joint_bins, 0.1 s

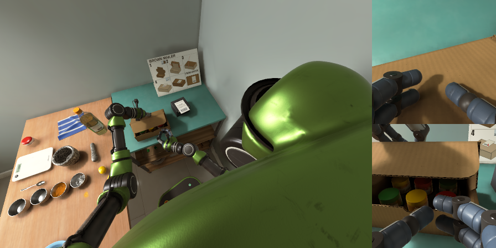R joints -12 -32 118 65 -28 31, 463 -126 937, 95 -5 -31, -4 -100 4, 0, tips 0 -9 144, 12 8 145, -12 8 145. L joints -21 25 82 45 -89 73, 635 -88 955, 42 -27 -87, -55 -84 0, 25, tips 0 21 145, 12 -21 146, -12 -22 147. Torso joints 665. Base. Camera 87 -40 1655, 41 -29 -86, -58 -81 0

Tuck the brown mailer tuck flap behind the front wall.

128 133 124 148 125 103 11 128 128 128 128 128 128 128 128 128 128 128 128 128 128 128 51 128 128 128 128 128 128 128 128 128 128 128 128 128
